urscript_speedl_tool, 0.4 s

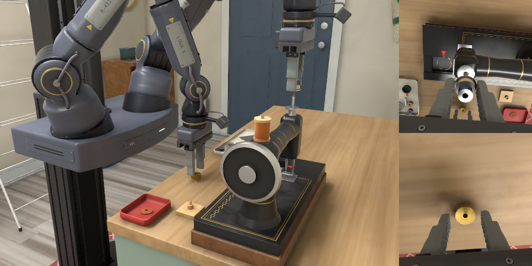R -15 401 889, 0 100 0, -49 0 -87, 40. L 207 151 777, 0 100 0, -49 0 -87, 29. Base. Camera 434, 0 32 95, 100 1 0

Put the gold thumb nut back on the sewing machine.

speedl(in_tool([0.002, -0.001, 0.039, 0.00, 0.00, 0.00]), a=5) # right
rq_move(162) # right
speedl(in_tool([0.002, 0.001, 0.046, 0.00, -0.01, 0.00]), a=5) # left
rq_move(211) # left
set_base([0.000, 0.000, 0.000])
